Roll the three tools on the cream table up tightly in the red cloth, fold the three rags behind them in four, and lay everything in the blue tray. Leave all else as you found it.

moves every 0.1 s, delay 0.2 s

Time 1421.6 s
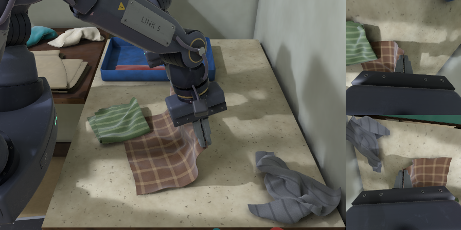C536 R516626394525597500406525477002e452521357 L501626455525597499594476523002e432516474

R491496498 L491496499501500497500
R496498499500500499500
hold
hold
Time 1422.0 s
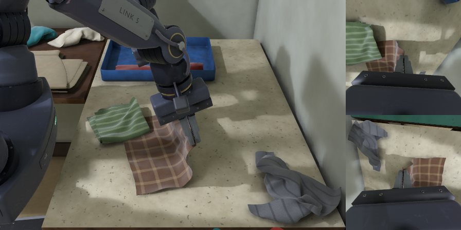C536 R512624393529596500407528477002e448518356 L497625454529596500593471523002e428513473

L499499500
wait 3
R497500499500500499500 L497500500500500499500
R495502498500500498500 L495501499
R491504498500500497500 L491502498500500497500
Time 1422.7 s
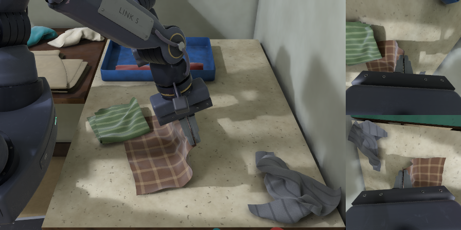C536 R512624393529596500407528477002e447518356 L497625454529596500593471523002e427513473

R488505497500500496500 L487503498499499496500
R484508496499499495500 L483505497499499495500
R482510495499499494500 L482506497500500495500
R481513495499500495500 L481508496500500495500
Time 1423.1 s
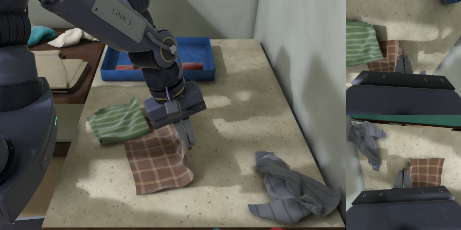C536 R509626392533594500408532477002e445516358 L493626453533594499592468524002e424512471

R480514495500500496500 L481509496500499496500
R480516495500500496500 L481511496500499497500
R481516496500499496500 L482511496500500497500
R482515497499499497500 L483510497500500497500
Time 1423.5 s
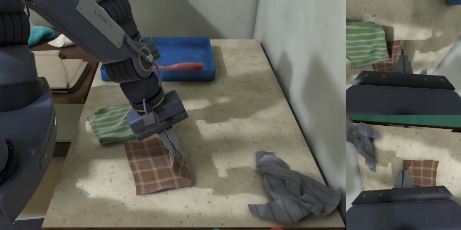C536 R501632391540592500411538476002e442514364 L486630451539592499589462524002e421510463

R484513497499500497500e496500532 L484508497500499497500
R485513496e503503516 L486508497500499497500
R485514495500500498500e514506495 L487509497
R487515496500500497500 L487510497501500498500
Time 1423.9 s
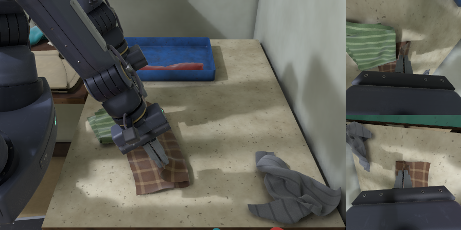C536 R494638389544590499413542475002e440514376 L479634450543590499587459525002e419511450

R488515497 L487510497501500497500
R488515498500500497500 L487510498
R490513498 L489508499500500498500
R492511499500500498500 L492507499500500498500
